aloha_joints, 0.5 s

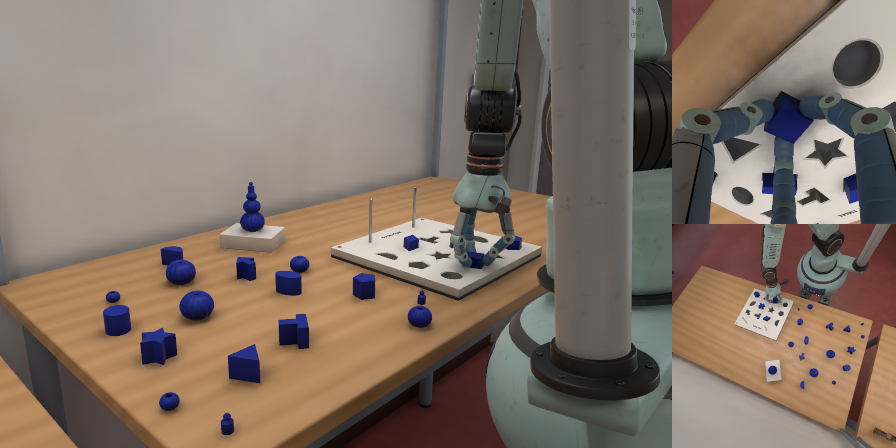R joints 38 22 138 21 15 -79, 238 -203 36, 1 1 -100, 94 34 1, 27, tips 0 -18 146, 20 12 146, -21 12 145. Torso joints 276. Base. Camera -219 616 365, 67 -69 -29, -72 -70 0
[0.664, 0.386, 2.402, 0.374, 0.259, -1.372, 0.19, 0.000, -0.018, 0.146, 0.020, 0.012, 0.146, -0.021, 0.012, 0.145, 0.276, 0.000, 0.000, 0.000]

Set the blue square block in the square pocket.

[0.664, 0.383, 2.403, 0.371, 0.262, -1.369, 0.30, 0.000, -0.029, 0.146, 0.029, 0.017, 0.146, -0.030, 0.017, 0.146, 0.276, 0.000, 0.000, 0.000]
